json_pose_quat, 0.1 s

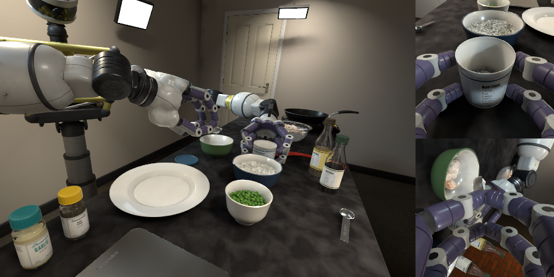R 731 354 167, -5 90 -42, -23 40 89, 0, tips 30 -10 233, 29 11 234, -29 10 233, -29 -9 233. L 865 534 48, 54 -77 -34, -82 -58 0, 81, tips 29 53 234, 29 -53 235, -29 -50 234, -29 50 234. Camera 1274 -78 337, -73 60 -33, 61 79 6
{"right": {"position": [0.731, 0.354, 0.167], "rotation": [0.041, -0.114, 0.836, 0.535], "gripper": 0.000, "thumb": [0.030, -0.010, 0.233], "index": [0.029, 0.011, 0.234], "middle": [-0.029, 0.010, 0.233], "ring": [-0.029, -0.009, 0.233]}, "left": {"position": [0.865, 0.534, 0.048], "rotation": [0.265, 0.729, -0.376, 0.507], "gripper": 0.081, "thumb": [0.029, 0.053, 0.234], "index": [0.029, -0.053, 0.235], "middle": [-0.029, -0.050, 0.234], "ring": [-0.029, 0.050, 0.234]}}

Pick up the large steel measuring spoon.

{"right": {"position": [0.729, 0.367, 0.167], "rotation": [0.115, -0.269, 0.833, 0.470], "thumb": [0.030, 0.010, 0.223], "index": [0.028, -0.018, 0.218], "middle": [-0.029, -0.018, 0.218], "ring": [-0.029, 0.019, 0.218]}, "left": {"gripper": 0.104, "thumb": [0.029, 0.066, 0.234], "index": [0.029, -0.066, 0.235], "middle": [-0.029, -0.065, 0.234], "ring": [-0.029, 0.066, 0.234]}}
